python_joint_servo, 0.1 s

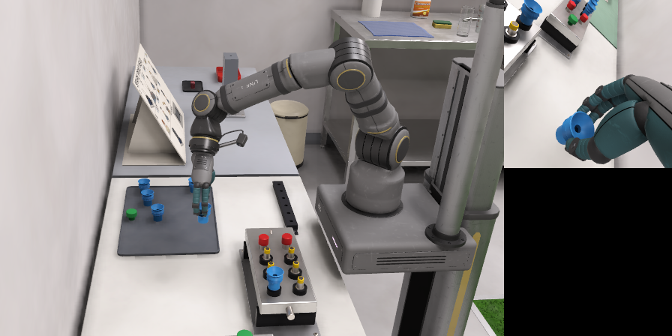R joints -43 32 -54 103 -111 -70 66, 478 101 164, 0 0 -100, 27 96 0, 26, tips 12 20 104, 20 59 105, 5 58 105. Torso joints 546. Base. Camera 546 1198 812, -14 -88 -45, -99 12 5
arm.servo_j([-0.758, 0.556, -0.948, 1.802, -1.934, -1.225, 1.158])
arm.gripper.move(0.026)
arm.move_thumb(0.012, 0.020, 0.104)
arm.move_index(0.020, 0.059, 0.105)
arm.move_middle(0.005, 0.058, 0.105)
torso.move(0.546)
base.move(0.000, 0.000, 0.000)

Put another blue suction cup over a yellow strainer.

arm.servo_j([-0.989, 0.374, -0.972, 1.961, -2.044, -1.123, 1.194])
arm.gripper.move(0.011)
arm.move_thumb(0.014, 0.033, 0.100)
arm.move_index(0.019, 0.052, 0.103)
arm.move_middle(0.005, 0.053, 0.103)
